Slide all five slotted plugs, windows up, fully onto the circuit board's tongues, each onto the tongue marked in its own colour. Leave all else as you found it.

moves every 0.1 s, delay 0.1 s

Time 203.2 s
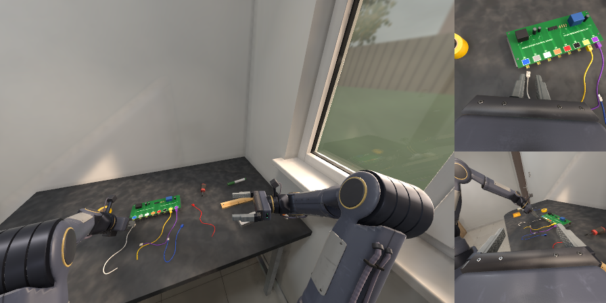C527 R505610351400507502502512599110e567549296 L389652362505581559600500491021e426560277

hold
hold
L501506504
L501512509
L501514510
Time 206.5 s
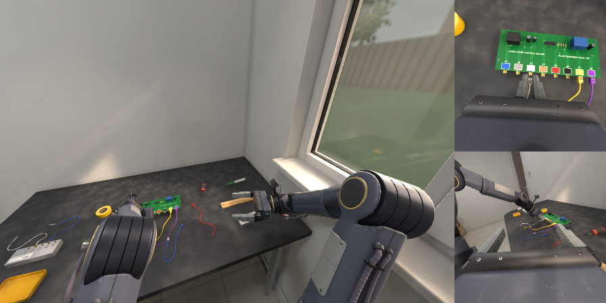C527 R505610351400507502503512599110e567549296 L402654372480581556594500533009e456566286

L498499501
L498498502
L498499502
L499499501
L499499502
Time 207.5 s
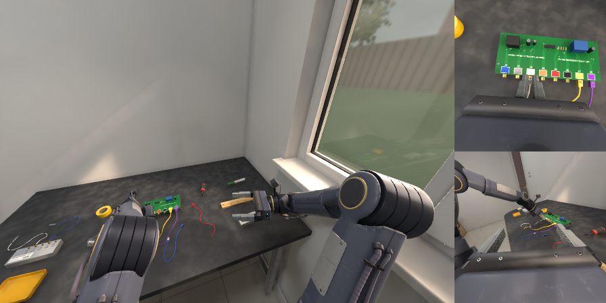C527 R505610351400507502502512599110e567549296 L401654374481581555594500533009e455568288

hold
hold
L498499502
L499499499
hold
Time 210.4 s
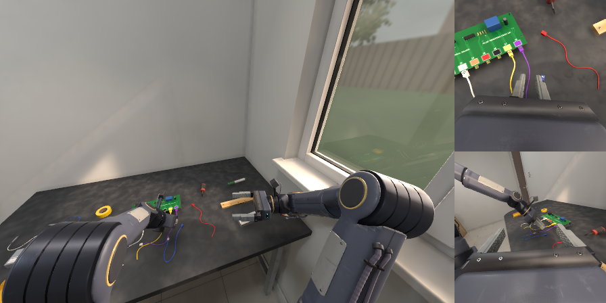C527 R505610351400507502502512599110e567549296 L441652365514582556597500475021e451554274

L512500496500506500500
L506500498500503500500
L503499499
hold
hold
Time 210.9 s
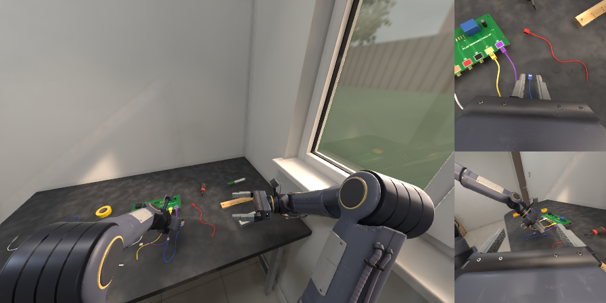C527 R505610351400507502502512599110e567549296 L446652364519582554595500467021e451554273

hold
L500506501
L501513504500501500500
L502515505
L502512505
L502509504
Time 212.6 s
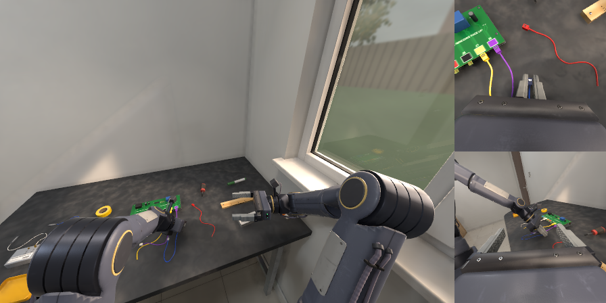C527 R505610351400507502502512599110e567549296 L447660367519582554594500467010e450559279

hold
L498488499500498500500
L494478498500495500500
L479477498500490500500
L462482497500486500500
L451490497500484500500
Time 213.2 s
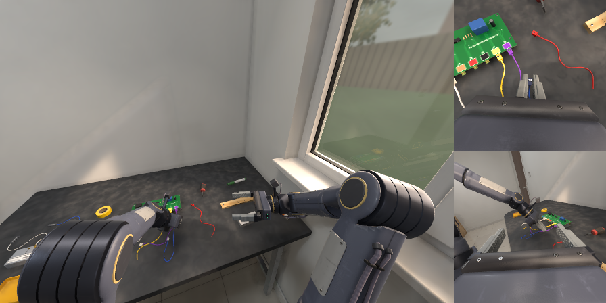C527 R505610351400507502502512599110e567549296 L438651367512582556598500480010e452555275

L448497497500484500500e496503504
L447499497501484500500e495505507
L447499496501484500500e494506508
L448499496500484500500e493507509
L449500497500484501500e493509510
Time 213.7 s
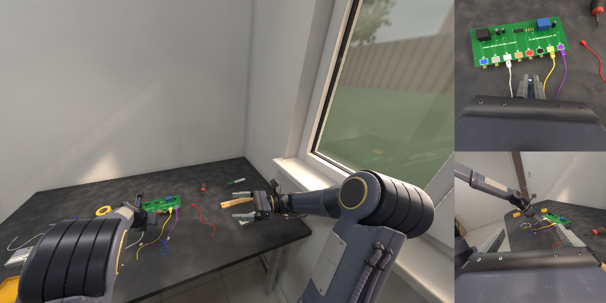C527 R505610351400507502502512599110e567549296 L413650365497582557600499507010e450557277

L453501497500485501500
L460501498500487500500
L470504501500490500500
L477507504500492500500
L487507506501495500500
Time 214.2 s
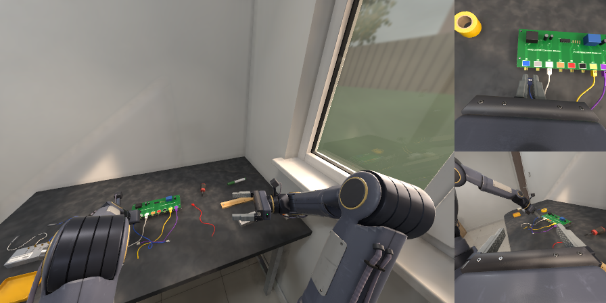C527 R505610351400507502503512599110e567549295 L392652365483582554595500530010e447562283

L494506505
L498503504
hold
L500500500
hold
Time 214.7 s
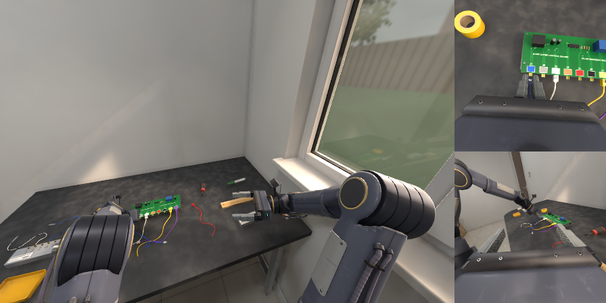C527 R505610351400507502502512599110e567549295 L389654367481582554594499533010e445566286

hold
hold
L499498500500499501500
L499498501
L499498502
L498499502
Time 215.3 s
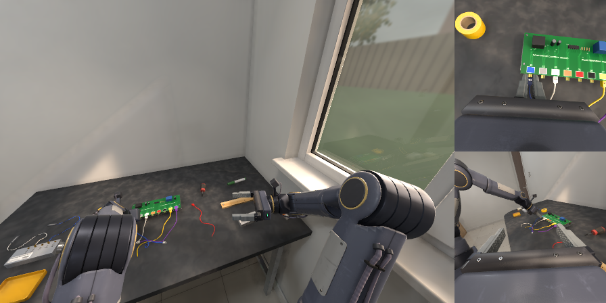C527 R505610351400507502502512599110e567549295 L389654368480582554594500534010e446566287

L498499502
L498499503500500500500
L498499504
L497499505
L497499506
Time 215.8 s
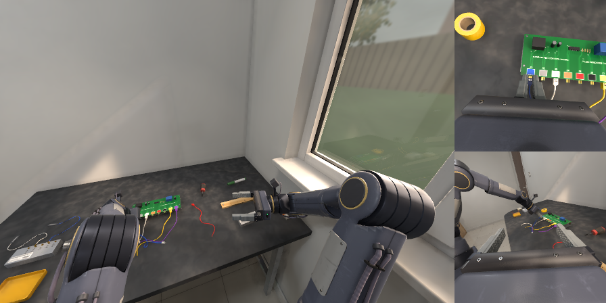C527 R505610351400507502502512599110e567549296 L388654369481583553594500534010e446568288

L497499507
hold
hold
L499499501
L499499499
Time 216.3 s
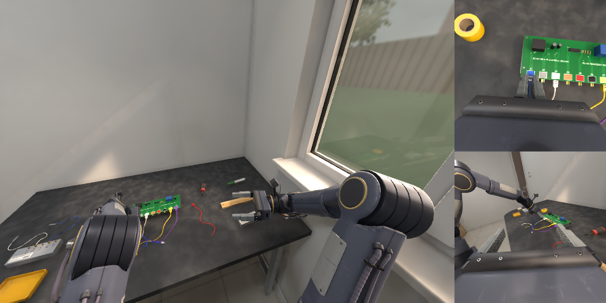C527 R505610351400507502503512599110e567549296 L388654370481583552594500534010e446569289

L500499498
hold
L500499499
hold
L500499499500500500512
hold
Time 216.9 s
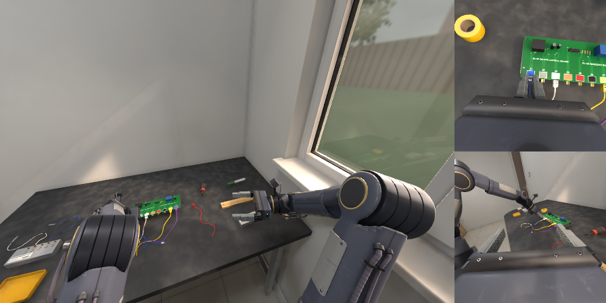C527 R505610351400507502502512599110e567549295 L388654370480582554594500534010e446568288

hold
hold
hold
hold
L504491494500499500500
L510483492502498500500
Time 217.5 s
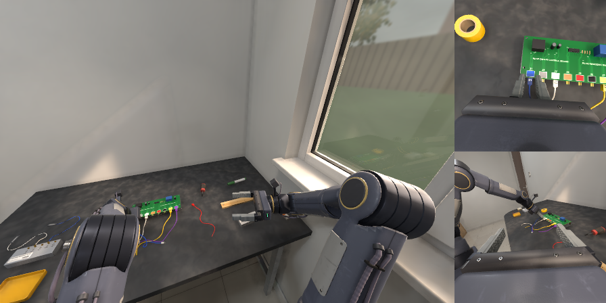C527 R505610351400507502502512599110e567549295 L389653369480582553594500535022e447567287

L521483496509496503500
L530490502516494506500e512481481
L532495504517493507500e489479478
L527499502513493507500e464482481
L524498503511495506500e461491489
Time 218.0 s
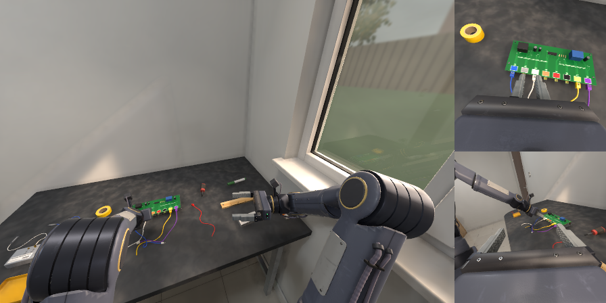C527 R505610351400507502502512599110e567549296 L403648370467565568590500544022e444557277

L522496504510495505500e479500498
L528496507511495505500
L537498509511493506500
L546498512510491506500
L549498513506490504500
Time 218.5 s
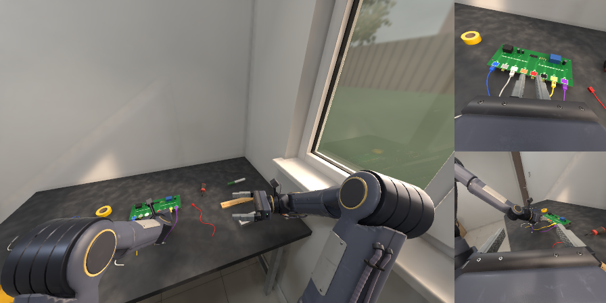C527 R505610351400507502503512599110e567549296 L419647374454549574585500553022e443558279

L548499513501490501500
L547501515496489497500
L542503519492490493500
L536505523488491489500
L530506526485491486500
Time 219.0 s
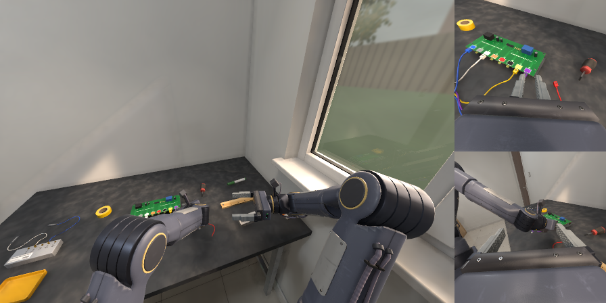C527 R505610351400507502503512599110e567549296 L443648384443555560573501569022e459567287

L521507524484493483500
L515506521485495483500
L510503516491497489500
L508502511498498496500
L504499506
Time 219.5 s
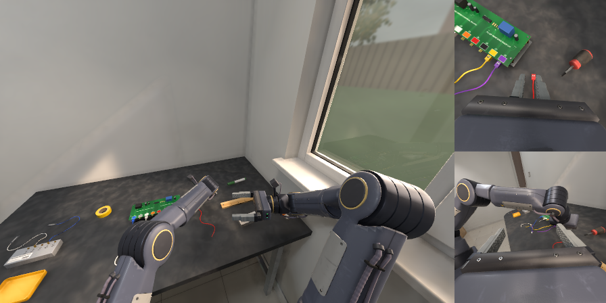C527 R505610351400507502503512599110e567549295 L453652395454580538565501576022e455587299

L502499502
hold
hold
hold
L497505501
L495512503501499500500
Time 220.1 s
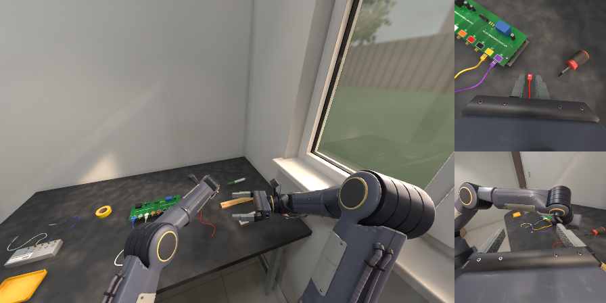C527 R505610351400507502502512599110e567549295 L454652396454580539565500576022e456590301

L494514504
L495512503
L496509502
L497505501
hold
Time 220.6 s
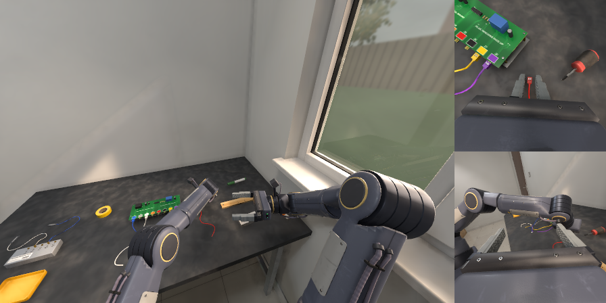C527 R505610351400507502502512599110e567549295 L452659399454580539564500577022e456595303

L499500499
L499499499500500500479
hold
hold
hold
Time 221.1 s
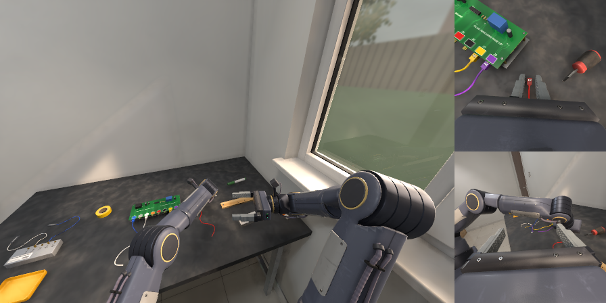C527 R505610351400507502502512599110e567549295 L451659399454580539564500577016e456596303

hold
hold
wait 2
L503489494500502500500
L505479489500505500500
L498477480500508500500
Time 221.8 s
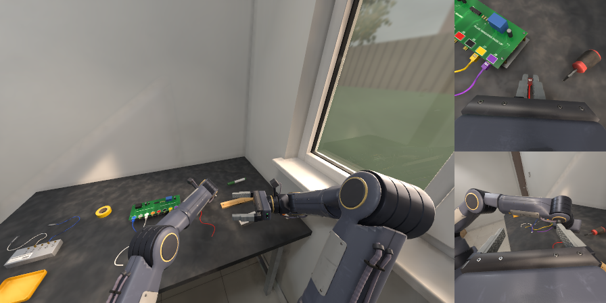C527 R505610351400507502502512599110e567549295 L452658398454580539565500576010e456594302

L487482471500511500500
L476488467500513500500
L465494466499514499500
L458500471499514499500e461470473
L452501476500515500500
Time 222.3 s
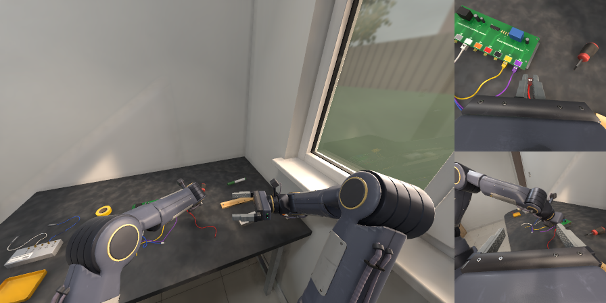C527 R505610351400507502502512599110e567549296 L443650385463579548579500561010e441570289

L455500481500514500500
L458500485499513500500
L464502490500511500500
L472506496500509500500
L482508501500506500500
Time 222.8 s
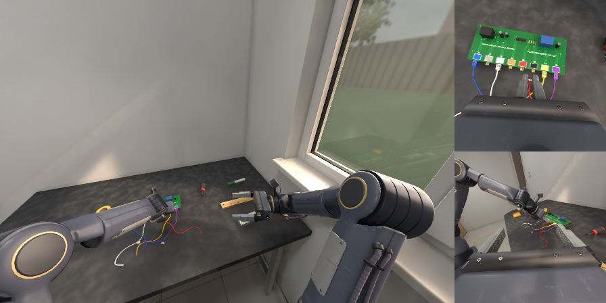C527 R505610351400507502502512599110e567549296 L421651375476580556592500539010e421562277

L491508504
L497505504500501500500
L498502503
hold
hold
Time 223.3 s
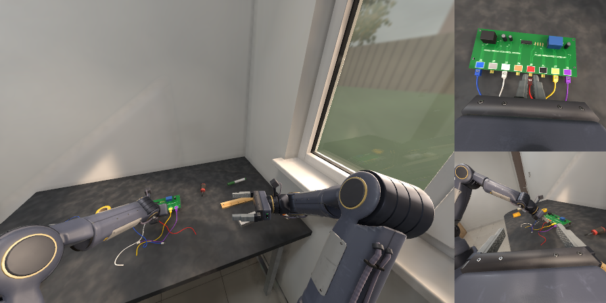C527 R505610351400507502502512599110e567549296 L415654377480580557594500533010e416565278

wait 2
L500499500
hold
L499499501
L499499502
L499499502
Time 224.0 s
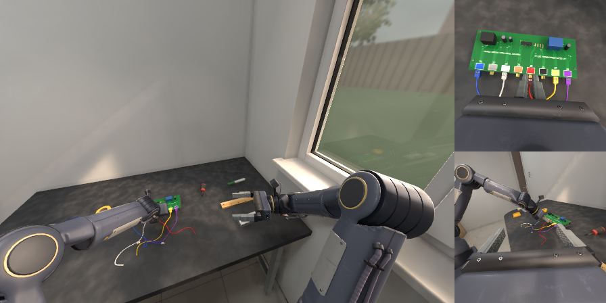C527 R505610351400507502502512599110e567549296 L415654378480580557594500533010e416566278

L499499503
L498499504
L498499505
L497499507
L497499507
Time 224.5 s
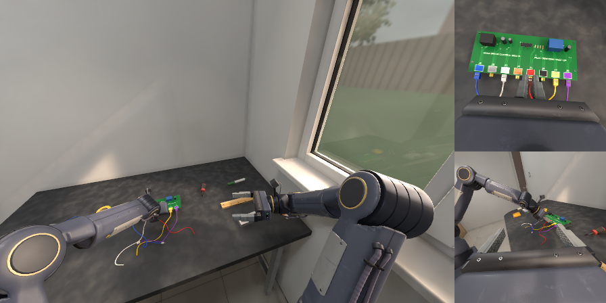C527 R505610351400507502502512599110e567549296 L415654379480580556594500534010e415567280

hold
hold
L499498501
L500498499
hold
hold
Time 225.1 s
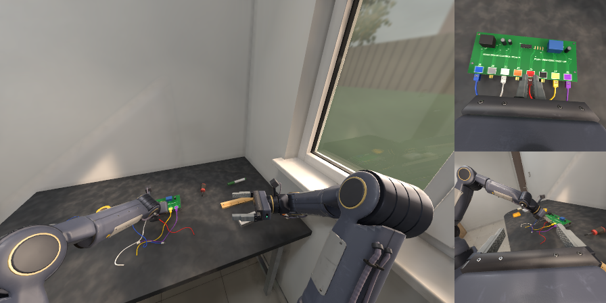C527 R505610351400507502503512599110e567549296 L414654379480580556594500534010e415567280

L500499499501500500512
hold
hold
hold
hold
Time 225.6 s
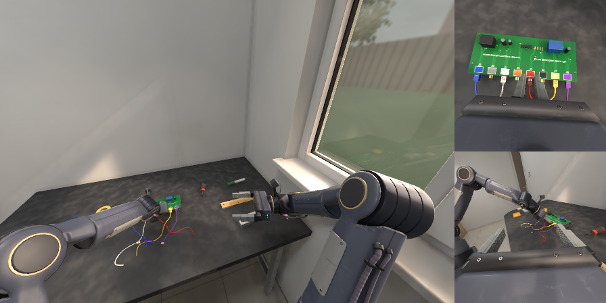C527 R505610351400507502502512599110e567549296 L415654379480580557594500534022e416567279

hold
L502489492
L504478485500500500540
L506467481500500500540
L507462480500500500540
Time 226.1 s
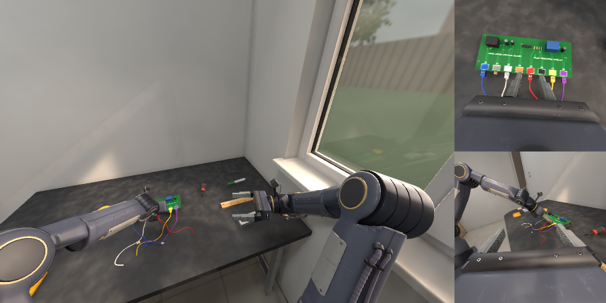C527 R505610351400507502502512599110e567549296 L416648375480579557594500534043e416564276

L507462481500500500540
L505466484499500500540
L503474488499500499531
L502480490
L501489494
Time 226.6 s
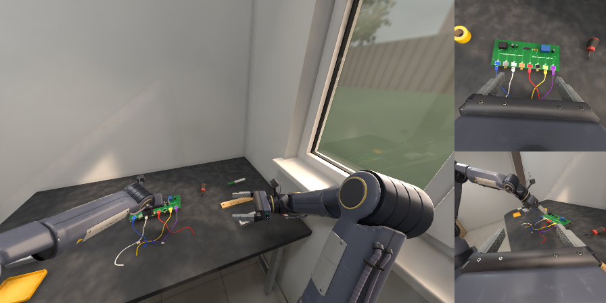C527 R505610351400507502502512599110e567549296 L419630367480580557594500534110e415554262

hold
hold
hold
hold
hold
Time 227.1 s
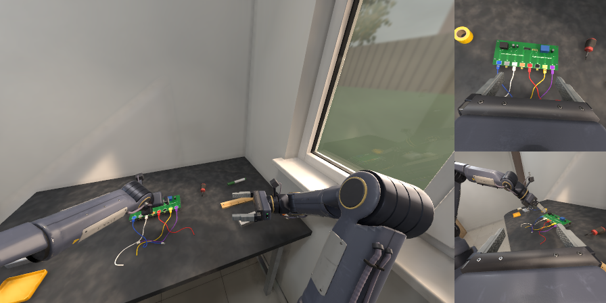C527 R505610351400507502502512599110e567549296 L419629367480580557594500534110e415554262

hold
hold
hold
hold
